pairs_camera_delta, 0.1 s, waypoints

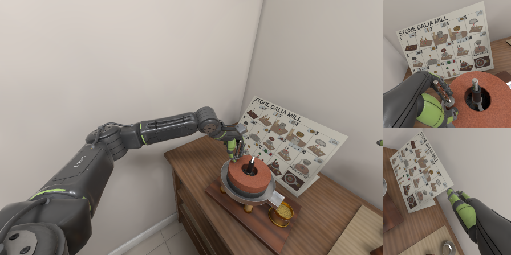R 476 113 347, 0 82 58, 39 -53 75, 30, tips 56 104 74, 27 144 96, 4 154 102, -18 145 97, -40 123 85. L 172 111 604, 23 90 37, -68 42 -60, 24, tips 19 -28 124, 23 -67 125, 5 -66 124, -10 -43 56, -22 -42 51. Base. Head 28 36. Camera 622, 0 -81 -58

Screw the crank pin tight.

R: position x=+0 y=+0 z=+0 rotation rx=+0.1 ry=+0.1 rz=+0.2 grip=+1 thumb thumb_x=+0 thumb_y=+0 thumb_z=+1 index index_x=+0 index_y=+0 index_z=+0 middle middle_x=+0 middle_y=+0 middle_z=-1 ring ring_x=+0 ring_y=-1 ring_z=+0 little little_x=+0 little_y=+0 little_z=+0 | L: position x=+0 y=-1 z=+1 rotation rx=-0.1 ry=-1.4 rz=-0.8 grip=-1 thumb thumb_x=+0 thumb_y=+0 thumb_z=+0 index index_x=+0 index_y=+0 index_z=+0 middle middle_x=+0 middle_y=+2 middle_z=+0 ring ring_x=+0 ring_y=+0 ring_z=+0 little little_x=+0 little_y=+0 little_z=+0 | base forward=+0 left=+0 turn_left=+0.0
